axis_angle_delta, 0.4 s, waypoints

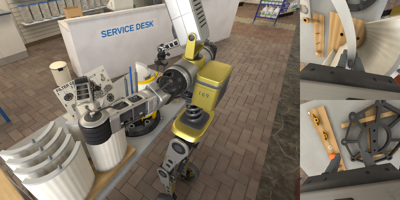R 486 -436 122, 0 0 -100, -100 -1 0, 60. L 360 378 272, 0 0 -100, -100 -1 0, 19. Base. Camera -227 696 887, 46 -62 -63, -81 -59 0

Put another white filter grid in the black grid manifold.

left position: 0.6 -0.8 4.1; rotation: -0.01 0.08 1.00 2.8; gripper: 0.0
base: 0.0 0.0 0.0
